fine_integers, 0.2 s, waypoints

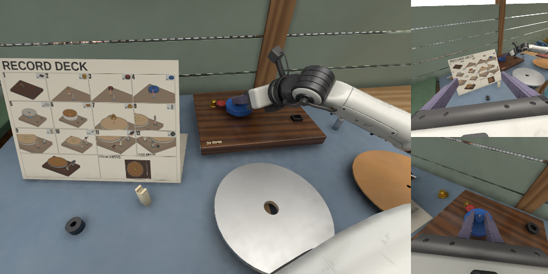R 565 -371 100, 82 1 -57, 2 -100 0, 29. L 328 280 348, 65 -67 -35, -71 -70 3, 128. Base. Head -26 44. Camera 144 -37 432, 65 -32 -69, -44 -90 0
56473,-37145,9999,-27816,-249,-14450,2912,32788,27997,34806,20908,-8477,14343,12800,0,0,0,-4601,7612

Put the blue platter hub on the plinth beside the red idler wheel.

56473,-37145,8599,-27810,-251,-14443,0,32791,27994,34805,20910,-8477,14344,12800,2,-4,0,-4601,7612
